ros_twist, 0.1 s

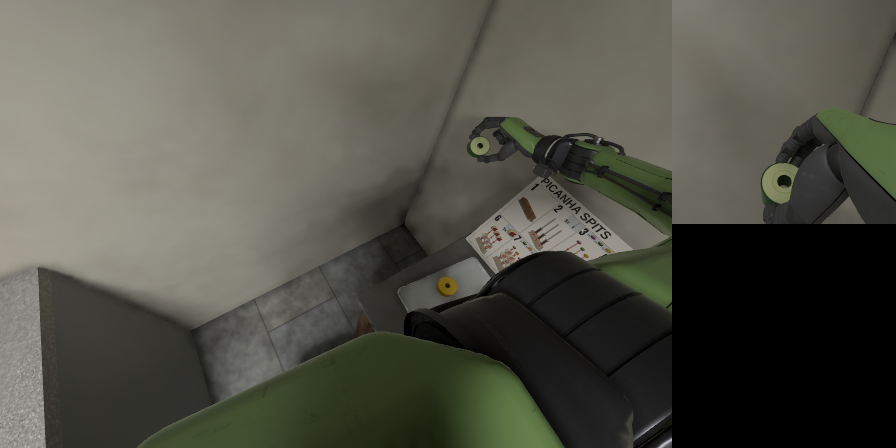R 457 -567 350, 48 27 -84, 88 -13 46, 43, tips 15 19 124, 23 75 125, 6 78 125, -10 43 56. Base. Camera 111 -27 893, 46 -20 -87, -40 -92 0

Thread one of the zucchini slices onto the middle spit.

twist: {linear: {x: 0.001, y: 0.001, z: 0.017}, angular: {x: 0.00, y: 0.00, z: 0.00}}
gripper: {position: 0.028}
thumb: {thumb_x: 0.000, thumb_y: 0.000, thumb_z: 0.000}
index: {index_x: 0.000, index_y: 0.000, index_z: 0.000}
middle: {middle_x: 0.000, middle_y: 0.000, middle_z: 0.000}
ring: {ring_x: 0.000, ring_y: 0.000, ring_z: 0.000}
cmd_vel: {linear: {x: 0.000, y: 0.000}, angular: {z: 0.00}}
